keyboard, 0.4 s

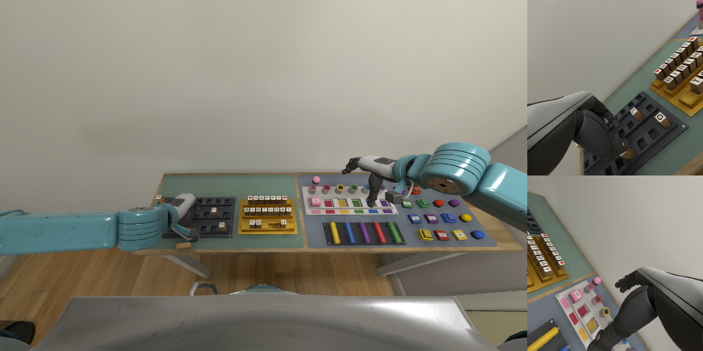R 272 423 283, 0 100 0, -29 0 96, 96, tips 15 -12 123, 21 106 124, 4 106 125. L -214 516 227, 0 100 0, 1 0 -100, 13, tips 15 -27 124, 15 -67 126, 7 -43 74. Base. Head 0 53. Camera 625, 0 80 61, 100 0 0

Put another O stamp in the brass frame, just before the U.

L> a27 f34 s1 x1
